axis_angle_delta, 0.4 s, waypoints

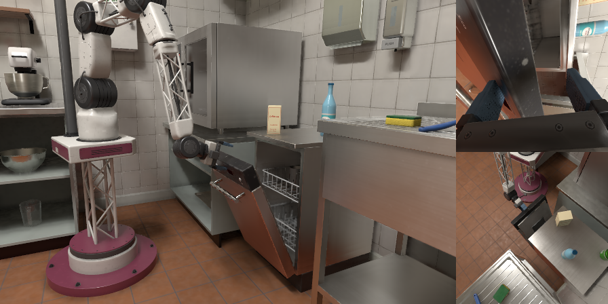R 359 -596 660, 93 -25 -28, 27 -7 96, 94. Camera -487 -1584 951, 64 74 -20, 76 -65 1

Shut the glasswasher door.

position: 9.1 -2.5 3.9; rotation: 0.49 0.87 0.03 1.7
